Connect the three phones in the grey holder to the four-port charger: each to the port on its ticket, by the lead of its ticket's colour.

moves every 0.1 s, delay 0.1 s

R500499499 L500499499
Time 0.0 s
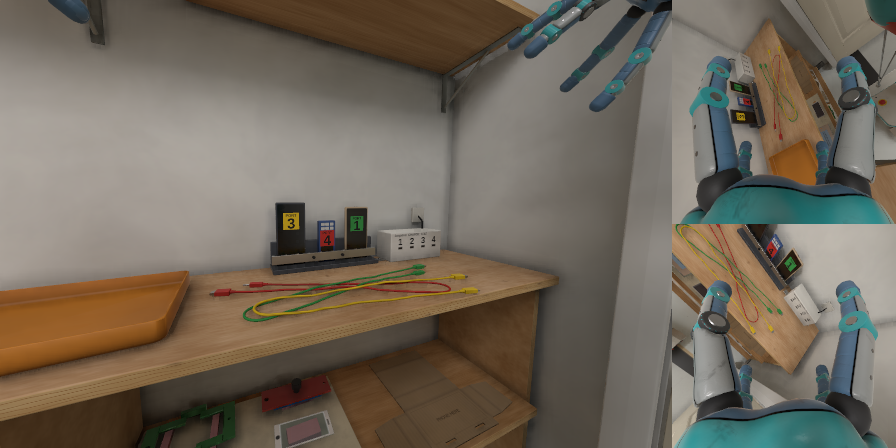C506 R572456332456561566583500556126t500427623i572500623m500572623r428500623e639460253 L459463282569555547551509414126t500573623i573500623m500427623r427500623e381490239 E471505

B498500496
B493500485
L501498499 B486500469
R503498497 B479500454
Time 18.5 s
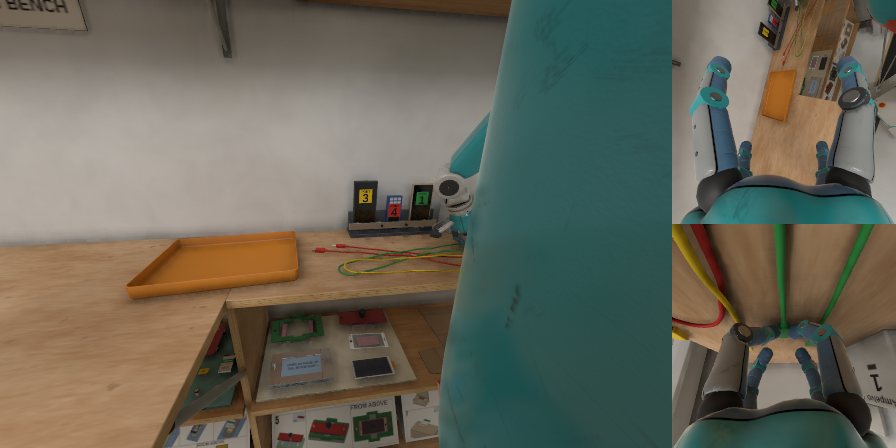C520 R597566393555583510546461580030t500486622i514500622m500530623r471500623e588464349 L439459257539555574585509448126t500573623i573500623m500427623r427500623e392480174 E443520

hold
Rm500511500r489500500
hold
hold
hold
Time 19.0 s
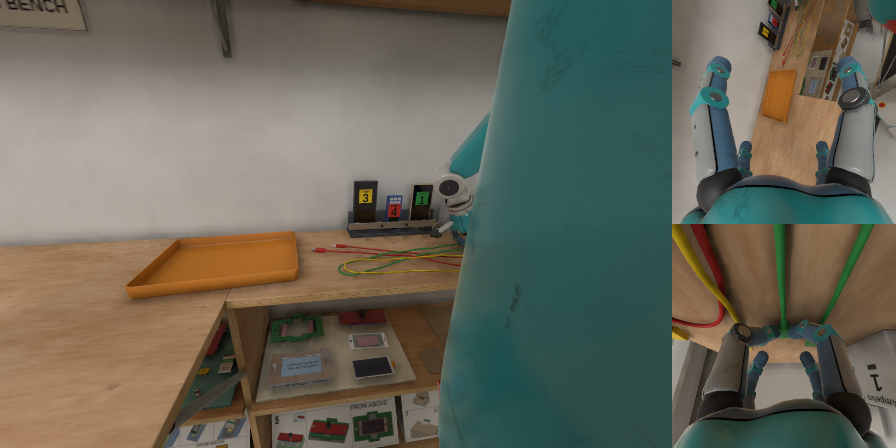C520 R597566393555583510546461580040t500486622i514500622m500539623r462500623e588464349 L439459257539555574585509448126t500573623i573500623m500427623r427500623e392480174 E443520

hold
hold
hold
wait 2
R500494500
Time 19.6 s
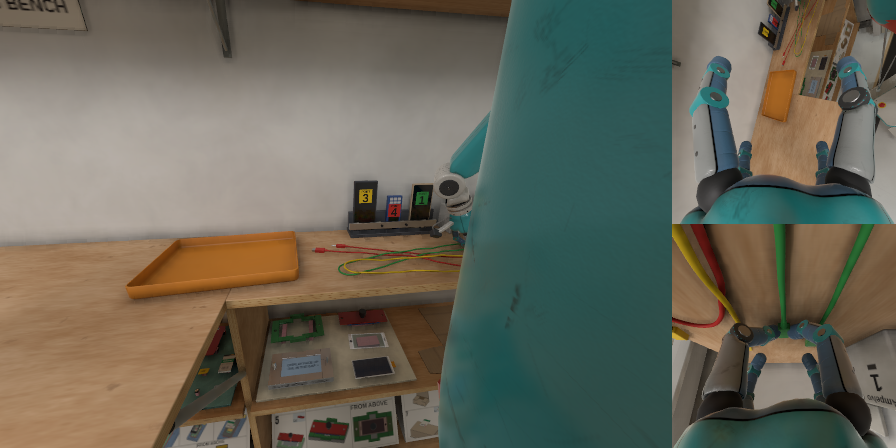C520 R597566393555583510546461580042t500486622i514500622m500541623r459500623e588464349 L439459257539555574585509448126t500573623i573500623m500427623r427500623e392480174 E443520

R500489500
R501490500
hold
R500499500
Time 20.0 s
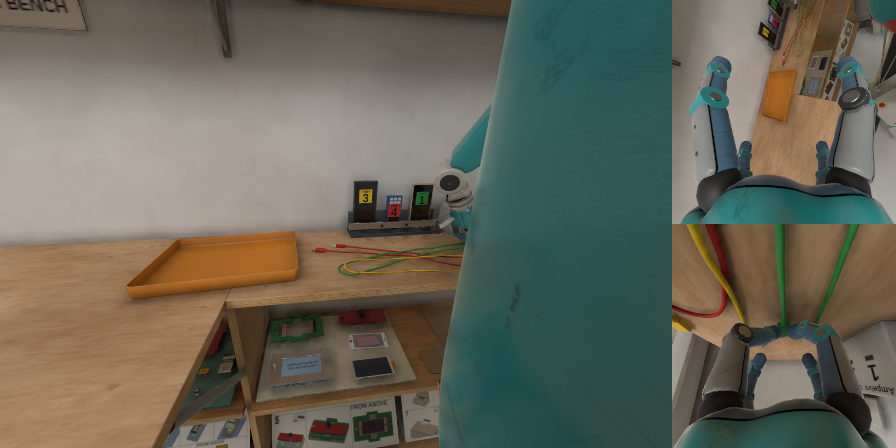C520 R597563393555583510546460580041t500486621i514500622m500541623r459500623e588461349 L439459257539555574585509448126t500573623i573500623m500427623r427500623e392480174 E443520

hold
hold
hold
hold
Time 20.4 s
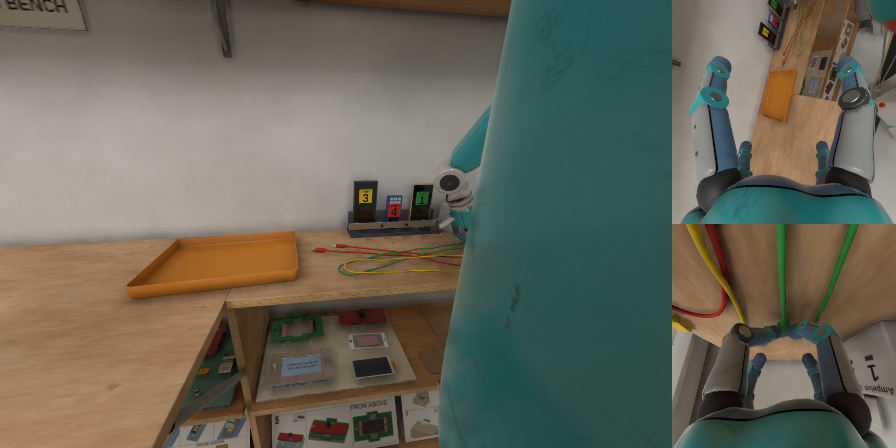C520 R597563393555583510546461580041t500486621i514500622m500541623r459500623e588461349 L439459257539555574585509448126t500573623i573500623m500427623r427500623e392480174 E443520

R500498500
hold
hold
hold
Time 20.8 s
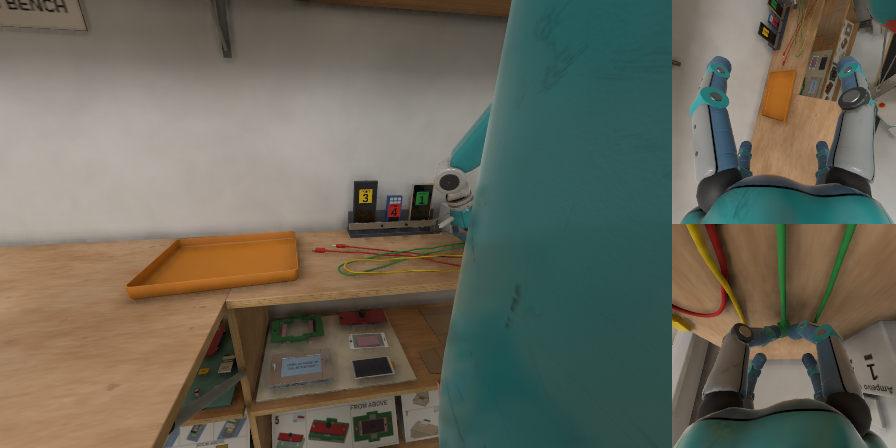C520 R597563393555583510546461580041t500486621i514500622m500541623r459500623e588461349 L439459257539555574585509448126t500573623i573500623m500427623r427500623e392480174 E443520

hold
Re503503499
hold
Re507505497
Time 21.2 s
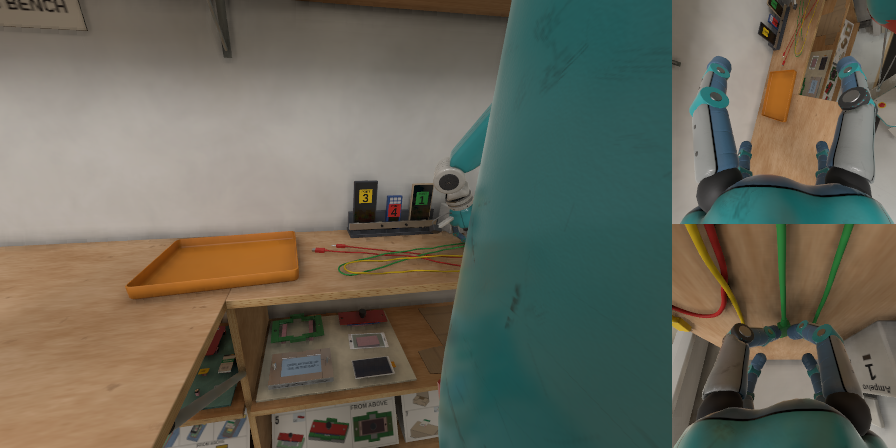C520 R597563393555583510546461580041t500486621i514500622m500541623r459500623e588461348 L439459257539555574585509448126t500573623i573500623m500427623r427500623e392480174 E443520

hold
Re510507495
Re513511494
Re517516492
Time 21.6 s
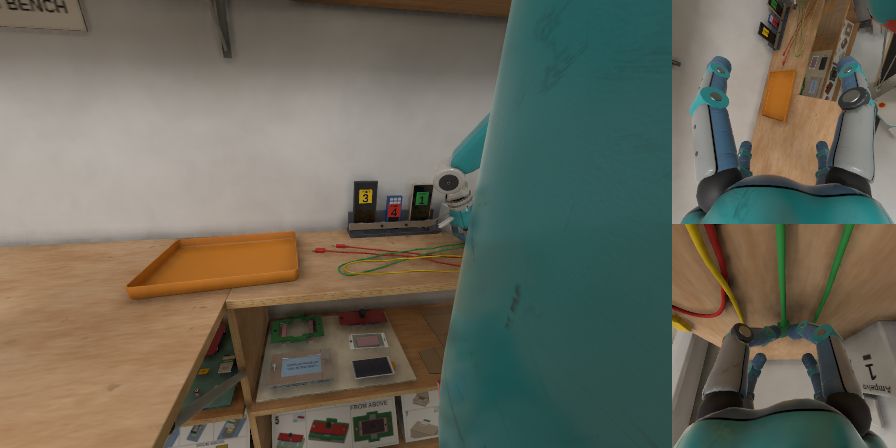C520 R597563393555583509546461580041t500486621i514500622m500541623r459500623e591463347 L439459257539555574585509448126t500573623i573500623m500427623r427500623e392480174 E443520

Re519519490
Re519521489
R501499500e519526488
Re519529486
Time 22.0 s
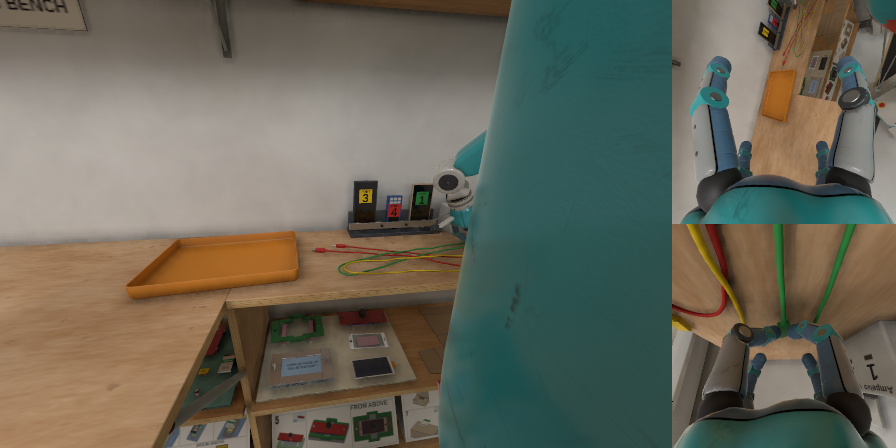C520 R597563394555583510546461580041t500487621i514500622m500541623r459500623e599471343 L439459257539555574585509448126t500573623i573500623m500427623r427500623e391480174 E443520

R501499499e516531486
R501499499e513533486
R501499500e510534486
R501499500e506535487
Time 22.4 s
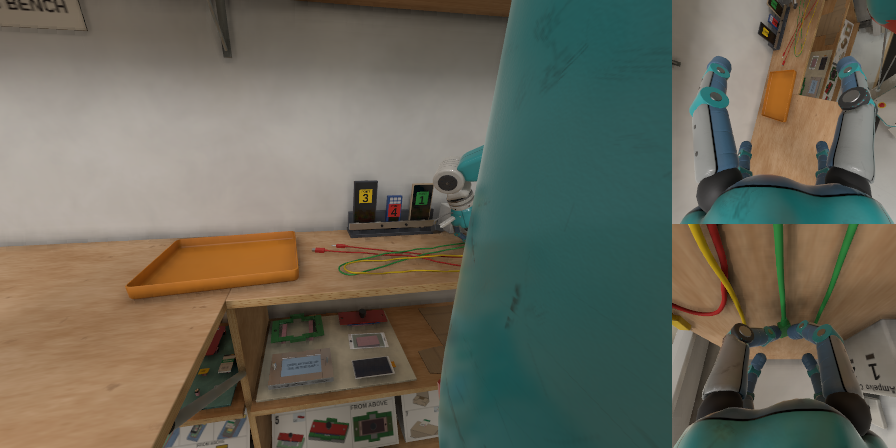C520 R597563393554583510546461580041t500487621i514500622m500541623r459500623e606484337 L439459257539555574585509448126t500573623i573500623m500427623r427500623e391480174 E443520

Re503533488
R501499499
hold
hold
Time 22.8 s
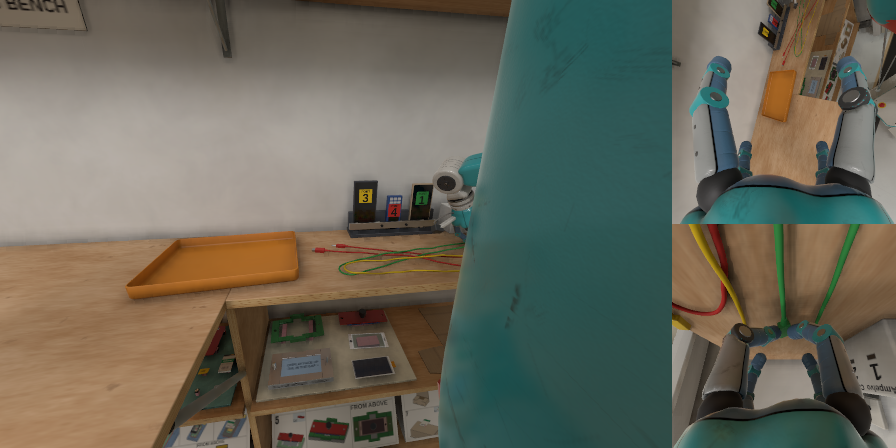C520 R597563393554583510546461580041t500487621i514500622m500541623r459500623e608497332 L439459257539555574585509448126t500573623i573500623m500427623r427500623e391480174 E443520

hold
R499487500
R497475501501501500500
R497474501505504502500
